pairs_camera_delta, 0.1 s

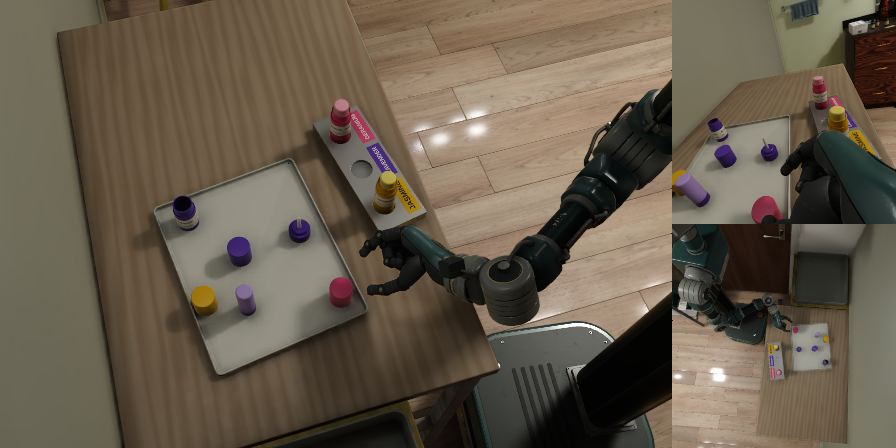R 53 69 1067, -77 39 50, -16 -88 45, 30, tips 15 16 124, 16 78 126, 6 43 74, -10 40 66, -21 39 60. Camera 1896, 2 -46 -89

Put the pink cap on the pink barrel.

position x=-17 y=+8 z=+11 grip=+1 thumb thumb_x=+0 thumb_y=+0 thumb_z=+0 index index_x=+0 index_y=+0 index_z=+0 middle middle_x=+0 middle_y=+0 middle_z=+0 ring ring_x=+0 ring_y=+0 ring_z=+0 little little_x=+0 little_y=+0 little_z=+0
